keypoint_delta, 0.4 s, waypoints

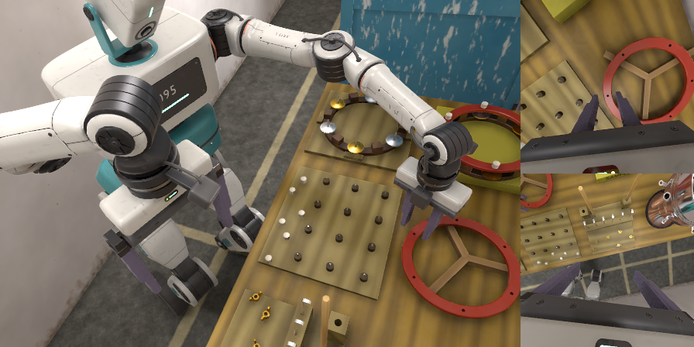R -157 502 287, 0 100 0, -69 0 -72, 128. L 259 771 468, -1 100 0, 69 0 -72, 42. Base. Camera 820, -8 76 64, 99 11 0

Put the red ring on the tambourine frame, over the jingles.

R500500500 L502525504501500500501501500 B500500500
